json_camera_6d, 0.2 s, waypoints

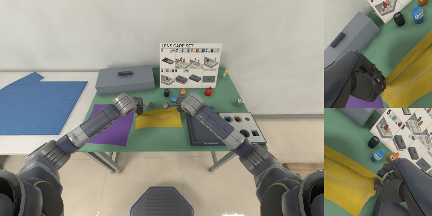R 100 20 714, 1 60 80, -6 -80 60, 0, tips 21 57 115, 21 70 124, 5 41 122, -13 51 122, -28 54 110. L -124 20 716, 0 60 80, -5 80 -60, 0, tips 17 -34 123, 21 -47 125, 3 -43 124, -13 -47 122, -27 -49 109. Base. Head 0 52. Camera 1497, 0 -62 -79
{"right": {"position": [0.100, 0.020, 0.714], "rotation": [-0.998, 0.049, -0.028, -0.056, -0.800, 0.597], "gripper": 0.000, "thumb": [0.021, 0.057, 0.115], "index": [0.021, 0.070, 0.124], "middle": [0.005, 0.041, 0.122], "ring": [-0.013, 0.051, 0.122], "little": [-0.028, 0.054, 0.110]}, "left": {"position": [-0.124, 0.020, 0.716], "rotation": [0.999, 0.042, -0.033, -0.053, 0.799, -0.598], "gripper": 0.000, "thumb": [0.017, -0.034, 0.123], "index": [0.021, -0.047, 0.125], "middle": [0.003, -0.043, 0.124], "ring": [-0.013, -0.047, 0.122], "little": [-0.027, -0.049, 0.109]}, "base": [0.000, 0.000, 0.000], "head": [0.000, 0.900]}

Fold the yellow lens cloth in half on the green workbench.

{"right": {"position": [0.099, -0.001, 0.698], "rotation": [-0.999, 0.038, -0.021, -0.043, -0.791, 0.611], "gripper": 0.001, "thumb": [0.019, 0.062, 0.112], "index": [0.021, 0.064, 0.123], "middle": [0.005, 0.037, 0.120], "ring": [-0.013, 0.052, 0.122], "little": [-0.028, 0.053, 0.110]}, "left": {"position": [-0.124, 0.000, 0.700], "rotation": [0.999, 0.040, -0.037, -0.054, 0.788, -0.613], "gripper": 0.000, "thumb": [0.019, -0.061, 0.111], "index": [0.019, -0.029, 0.115], "middle": [0.005, -0.038, 0.120], "ring": [-0.013, -0.047, 0.122], "little": [-0.027, -0.049, 0.109]}, "base": [0.000, 0.000, 0.000], "head": [0.002, 0.898]}
